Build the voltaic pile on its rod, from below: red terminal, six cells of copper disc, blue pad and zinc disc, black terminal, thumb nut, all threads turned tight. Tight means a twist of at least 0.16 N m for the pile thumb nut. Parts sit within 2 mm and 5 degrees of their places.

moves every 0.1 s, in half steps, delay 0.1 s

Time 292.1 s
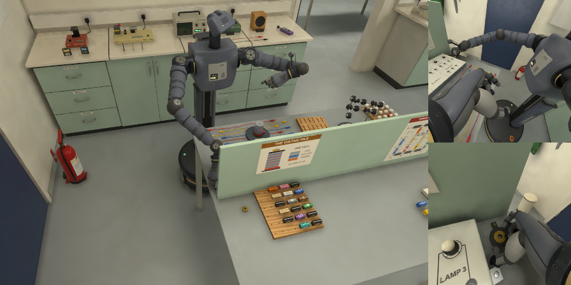C545 R521810482539590481455500411031t517514608i516578608m507543574r490540566l478539560e453739560 L586736629443562554569500572038t515490624i515417626m506456574r490459566l479461560e639745688

Rt499503500i500497500m500500498r500500498l501500499
Rt499504500i500496500m500500497r500500497l501500497
Rm500500497
Rm500500497r500500497l501500497
R498496501m500500497r500500497l501501497
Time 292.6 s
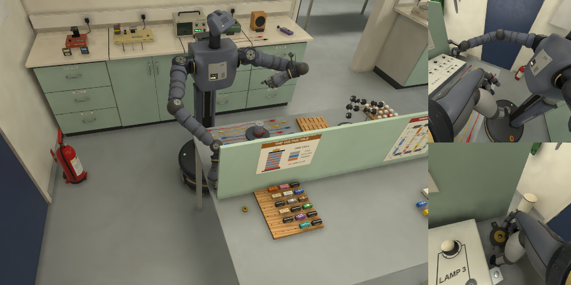C545 R521810482539590481455500411030t516515608i516578608m507544572r490540564l479539557e454739560 L586736629443562554569500572038t515490624i515417626m506456574r490459566l479461560e639745688

R498488501
R499474498m500500497r500500497l500500498
R501460502500498500500m500500497r500501497l500501498
R507436512500490500500
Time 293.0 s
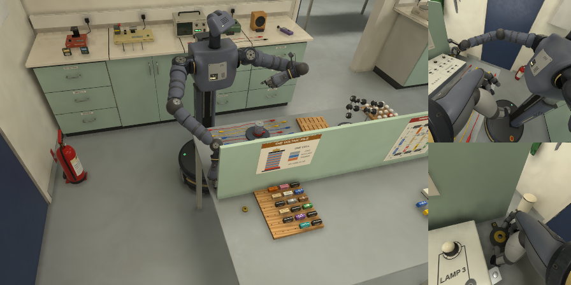C545 R521808482539590481455500411030t516515608i516578609m507544569r490540561l479540554e452737560 L586736629443562554569500572038t515490624i515417626m506456574r490459566l479461560e639745688

R513418527500478500500m500500497e463444496
R521410541500468500500
R528414553500462500500t501504499m500501498r500501499l500501499
R533424562502460499500
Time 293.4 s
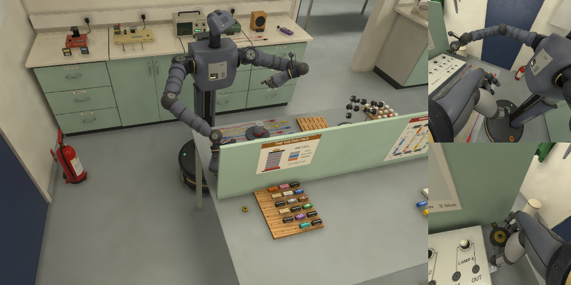C545 R523792487541590486468500405030t516515608i516578609m507544565r490541559l479541553e445727559 L586735629443562554569500572038t515490624i515417626m506456574r490459566l479461560e639744688

R536430567502460499500
R542436575503460501500
R546442582503460501500
R549450587502460499500
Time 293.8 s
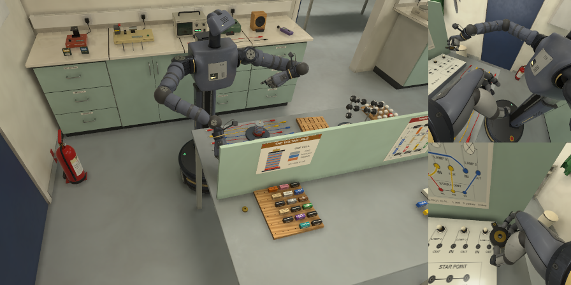C545 R531777502543590499497500400030t516516608i516578609m507545564r490541558l479542552e438719560 L586736629443562554569500572038t515490624i515417626m506456574r490459566l479461560e639744688

R553458590500460500500
R555466593500462500500
R556472595502464499500
R556478595502466499500e524484498
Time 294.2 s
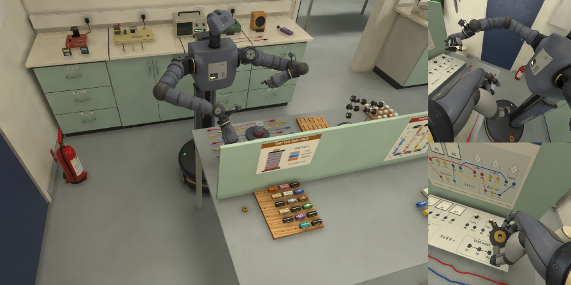C545 R542768522541590511525500403030t516516608i516578609m507545564r490541558l479542552e438714561 L586736629443562554569500572038t515490624i515417626m506456574r490459566l479461560e639744688

R557484597502466499500e529484498
R556490599500466500500
R555496598500468500500
R557502597502468499500
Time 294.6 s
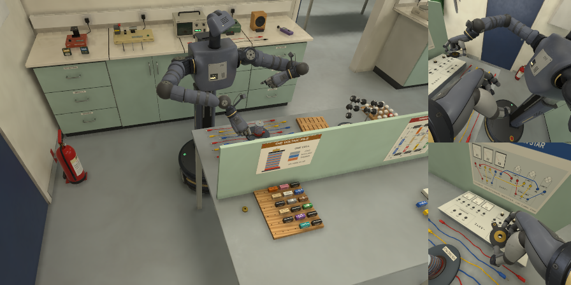C545 R554764543537590521549500413030t516516608i516578609m507545564r490541558l479542552e443711560 L586736629443562554569500572038t515490624i515417626m506456574r490459566l479461560e639745688

R557508597502468499500
R557518597500466500500
R554526591500466500500
R546534577502464499500
